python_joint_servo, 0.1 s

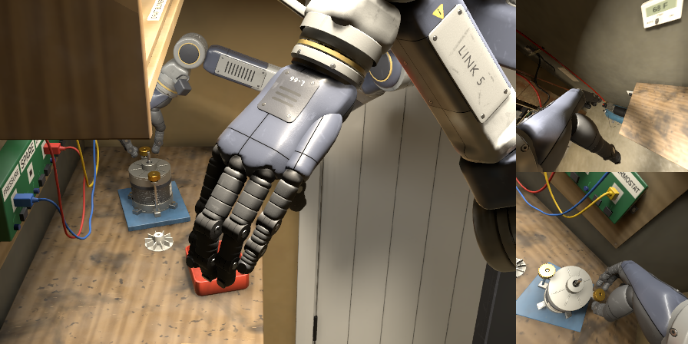R joints 87 56 -52 74 53 -74 -15, 432 -611 978, -1 0 -100, 95 -30 -1, 29, tips 15 25 125, 24 69 126, 6 68 125, -10 40 62, -22 39 56. L joints 23 104 -28 51 33 -109 27, 625 279 1353, 4 -8 -100, -93 -36 -1, 96, tips 15 12 123, 21 -106 124, 4 -106 125, -13 -107 122, -28 -104 102. Torso joints 632. Base. Camera 851 721 1678, -40 -78 -48, -89 46 0
right.servo_j([1.512, 0.971, -0.909, 1.296, 0.928, -1.296, -0.266])
right.gripper.move(0.029)
right.move_thumb(0.015, 0.025, 0.125)
right.move_index(0.024, 0.069, 0.126)
right.move_middle(0.006, 0.068, 0.125)
right.move_ring(-0.010, 0.040, 0.062)
right.move_little(-0.022, 0.039, 0.056)
left.servo_j([0.395, 1.812, -0.497, 0.885, 0.577, -1.910, 0.477])
left.gripper.move(0.096)
left.move_thumb(0.015, 0.012, 0.123)
left.move_index(0.021, -0.106, 0.124)
left.move_middle(0.004, -0.106, 0.125)
left.move_ring(-0.013, -0.107, 0.122)
left.move_little(-0.028, -0.104, 0.102)
torso.move(0.632)
base.move(0.000, 0.000, 0.000)

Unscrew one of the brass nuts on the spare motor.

right.servo_j([1.469, 0.915, -0.929, 1.427, 0.560, -1.356, 0.310])
right.gripper.move(0.023)
right.move_thumb(0.015, 0.030, 0.125)
right.move_index(0.024, 0.065, 0.126)
right.move_middle(0.006, 0.066, 0.126)
right.move_ring(-0.010, 0.040, 0.066)
right.move_little(-0.021, 0.039, 0.060)
